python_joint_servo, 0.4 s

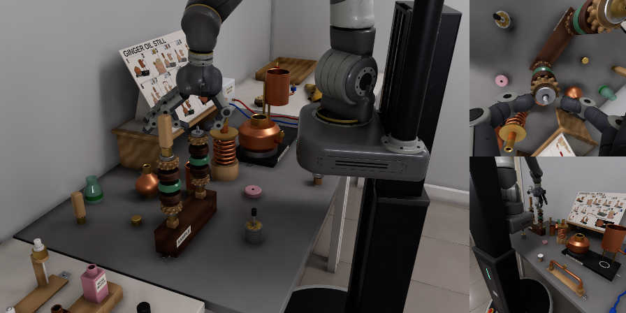R joints -42 0 -31 135 -16 46 -16, 425 58 1049, 10 -3 -99, 95 31 9, 37, tips 0 -31 158, 30 124 157, 0 29 160, -30 124 157. Torso joints 803. Base. Camera 166 1052 1477, 14 -88 -44, -99 -16 0
arm.servo_j([-0.726, -0.003, -0.533, 2.363, -0.283, 0.803, -0.279])
arm.gripper.move(0.037)
arm.move_thumb(0.000, -0.031, 0.158)
arm.move_index(0.030, 0.124, 0.157)
arm.move_middle(0.000, 0.029, 0.160)
arm.move_ring(-0.030, 0.124, 0.157)
torso.move(0.803)
base.move(0.000, 0.000, 0.000)

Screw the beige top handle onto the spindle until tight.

arm.servo_j([-0.726, -0.008, -0.532, 2.361, -0.289, 0.811, -0.279])
arm.gripper.move(0.060)
arm.move_thumb(0.000, -0.047, 0.170)
arm.move_index(0.030, 0.115, 0.165)
arm.move_middle(0.000, 0.046, 0.172)
arm.move_ring(-0.030, 0.115, 0.165)
